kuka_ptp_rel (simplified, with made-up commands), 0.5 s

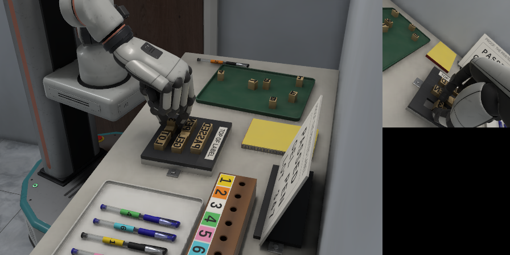R joints 47 7 107 28 64 -104, 522 -288 51, 7 1 -100, 96 27 7, 2, tips 29 48 177, 30 85 178, 7 57 90, -14 54 83, -30 54 78. Torso joints 295. Camera 1029 -981 598, -46 70 -55, 84 54 -2

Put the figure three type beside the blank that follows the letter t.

PTP_REL {A1 2.01, A2 0.67, A3 0.66, A4 4.30, A5 0.57, A6 -5.03}
GRIP(0.0)
